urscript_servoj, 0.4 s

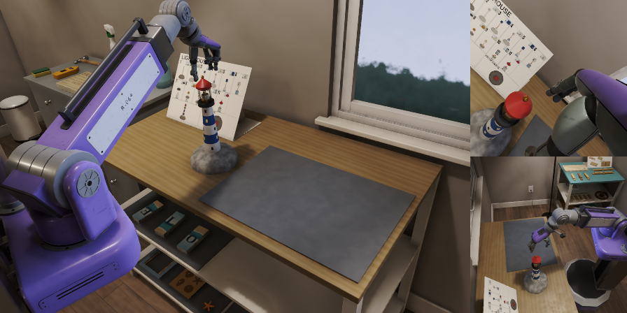R joints -28 112 36 -3 -75 6, 571 286 1167, 0 1 -100, 92 38 1, 80, tips 15 0 122, 24 95 122, 6 95 123, -9 31 77, -18 32 68. Torso joints 676. Camera 23 -703 1565, 45 71 -54, 81 -58 -9
servoj([-0.4906, 1.9507, 0.036, -0.0554, -1.3010, 0.0979])
rq_move(36)
set_thumb([0.015, 0.000, 0.122])
set_index([0.024, 0.095, 0.122])
set_middle([0.006, 0.095, 0.123])
set_ring([-0.009, 0.031, 0.077])
set_little([-0.018, 0.032, 0.068])
set_torso([0.676])

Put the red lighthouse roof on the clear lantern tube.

servoj([-0.4501, 1.9987, 0.005, -0.0312, -1.3594, 0.0545])
set_ring([-0.009, 0.031, 0.078])
set_little([-0.018, 0.032, 0.071])
